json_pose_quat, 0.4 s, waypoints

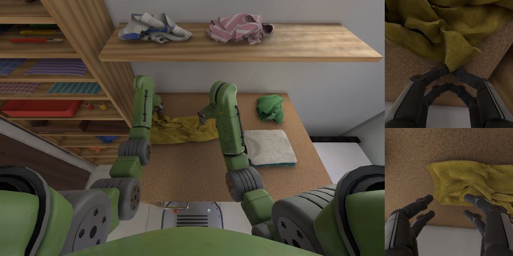R 529 -90 919, 29 6 -96, -19 98 0, 60, tips 18 -38 146, 18 38 147, -18 38 146, -18 -38 146. L 666 224 833, 25 3 -97, -12 99 0, 0, tips 19 9 145, 18 -5 144, -18 -5 143, -18 5 144. Base. Head 0 57. Camera 104 1 1495, 54 0 -84, 0 -100 0
{"right": {"position": [0.529, -0.090, 0.919], "rotation": [0.149, -0.095, 0.984, 0.014], "gripper": 0.060, "thumb": [0.018, -0.038, 0.146], "index": [0.018, 0.038, 0.147], "middle": [-0.018, 0.038, 0.146], "ring": [-0.018, -0.038, 0.146]}, "left": {"position": [0.666, 0.224, 0.833], "rotation": [0.128, -0.061, 0.990, 0.009], "gripper": 0.000, "thumb": [0.019, 0.009, 0.145], "index": [0.018, -0.005, 0.144], "middle": [-0.018, -0.005, 0.143], "ring": [-0.018, 0.005, 0.144]}, "base": [0.000, 0.000, 0.000], "head": [-0.001, 1.000]}

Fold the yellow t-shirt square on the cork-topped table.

{"right": {"position": [0.528, -0.090, 0.919], "thumb": [0.018, -0.037, 0.146]}, "left": {"position": [0.668, 0.221, 0.833], "rotation": [0.125, -0.061, 0.990, 0.009], "thumb": [0.019, -0.013, 0.132], "index": [0.018, 0.024, 0.125], "middle": [-0.018, 0.023, 0.126], "ring": [-0.018, -0.022, 0.126]}}
